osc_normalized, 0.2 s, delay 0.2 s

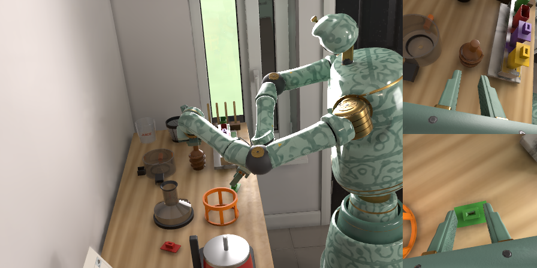R 508 151 45, 57 -6 -82, -11 -99 0, 40. L 666 105 176, 20 -62 -76, -96 -29 -1, 27. Base. Camera 172 1644 1040, 26 -85 -46, -97 -23 -10

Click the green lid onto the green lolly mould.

[0.008, -0.004, -0.027, 0.000, 0.000, 0.000, 0.27, 0.000, 0.000, 0.000, 0.000, 0.000, 0.000, 0.51, 0.000, 0.000, 0.000]
